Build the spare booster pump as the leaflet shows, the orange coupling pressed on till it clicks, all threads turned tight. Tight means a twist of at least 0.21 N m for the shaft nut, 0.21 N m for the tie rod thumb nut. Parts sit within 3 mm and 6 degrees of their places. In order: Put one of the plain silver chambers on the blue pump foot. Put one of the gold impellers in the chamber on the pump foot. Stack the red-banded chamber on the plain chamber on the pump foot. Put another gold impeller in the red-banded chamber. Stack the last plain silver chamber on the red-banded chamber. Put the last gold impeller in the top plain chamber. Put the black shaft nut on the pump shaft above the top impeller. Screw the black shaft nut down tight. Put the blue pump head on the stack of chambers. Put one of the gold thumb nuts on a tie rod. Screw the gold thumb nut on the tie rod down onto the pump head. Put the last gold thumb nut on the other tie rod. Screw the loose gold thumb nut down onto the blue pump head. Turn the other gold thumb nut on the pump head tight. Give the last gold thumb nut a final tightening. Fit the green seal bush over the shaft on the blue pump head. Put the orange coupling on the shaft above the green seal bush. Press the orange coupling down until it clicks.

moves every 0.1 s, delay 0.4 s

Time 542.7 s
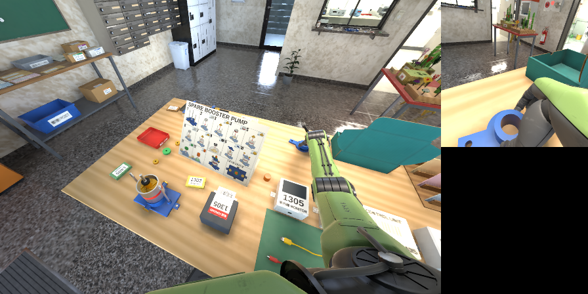C548 R619657394488590542597500526032t515514624i515578625m506544570r490540562e578605296 E492548

R499489499500501500500
R497478500500502500500m500500497r500501498
R489466499501502500500
R480460496501502500500t504522496m500501498r500501499
R472458494
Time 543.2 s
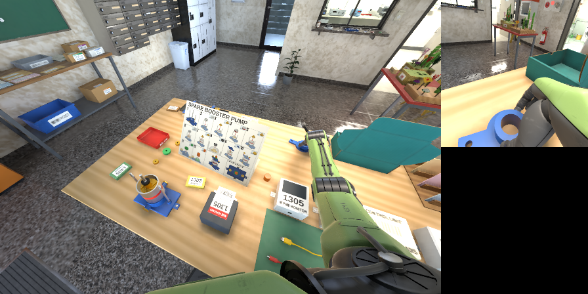C549 R619657393489590542597500525032t514514624i515578625m506544565r490541558e578606295 E492548

R467458493500499500500
R464459494500497500500
R464459494500496500500
R464458494500495500500
R463458494500494500500
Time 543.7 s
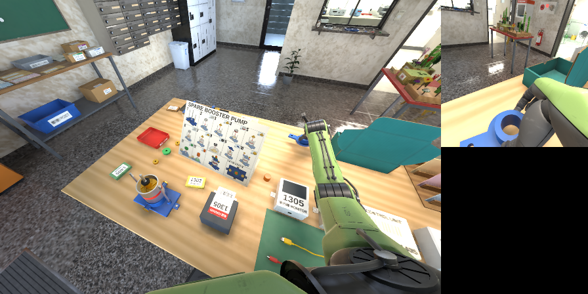C549 R609639392490590543597500522032t514514624i515578625m506545562r490542556e580609291 E492548

R463458495500493501500
R464459495500493501500
R464459494500492500500
R464459493500491500500
R464458494500490500500
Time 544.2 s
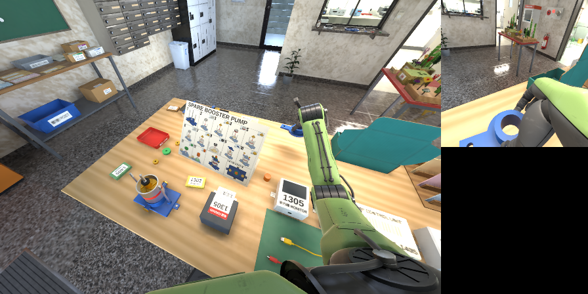C549 R590618388487590542595500530032t514514624i515578625m506545562r490542556e576609294 E492548

R464458494500490500500
R464459494500489500500
R465460494500488500500
R467462493503488499500
R470466493505488498500
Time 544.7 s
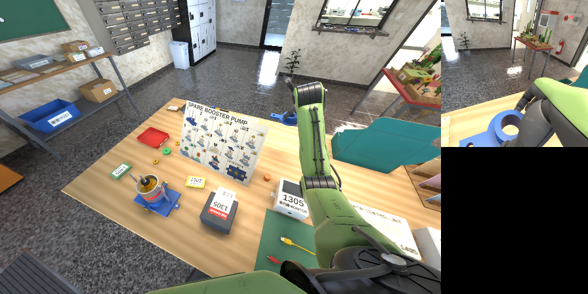C549 R571596384480590539589500546032t514514624i515578625m506545562r490542556e568605303 E492548

R477474494505490498500
R484481496505493498500
R491489498
R496495499501499500500
hold
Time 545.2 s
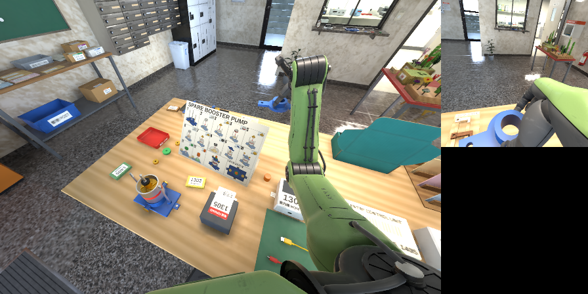C549 R554577381474589538577495564032t514514624i515578625m506545562r490542556e558599310 E492548

hold
hold
hold
hold
R499497498
